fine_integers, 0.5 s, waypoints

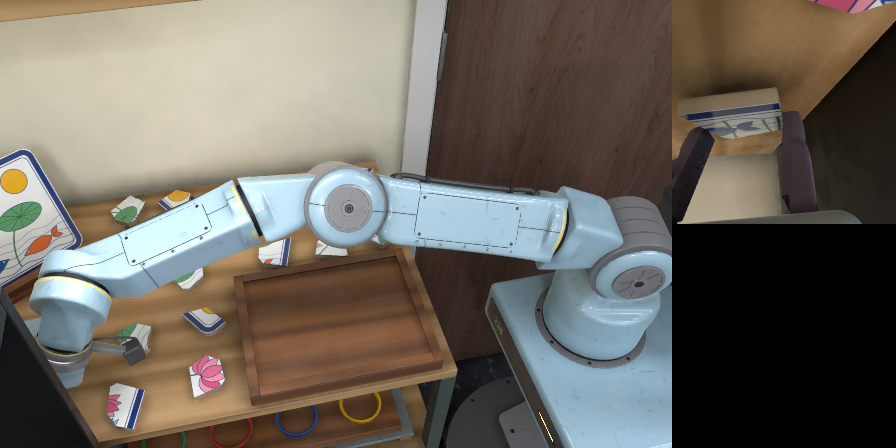R 849 16 887, 41 21 -89, -45 89 0, 54. Base. Camera 568 486 1648, -14 -67 -73, -98 21 -1
84885,1557,88719,-6195,26019,1498,5372,0,0,0

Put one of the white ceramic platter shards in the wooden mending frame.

79883,1656,92053,-2339,26525,471,4992,5,17,-1
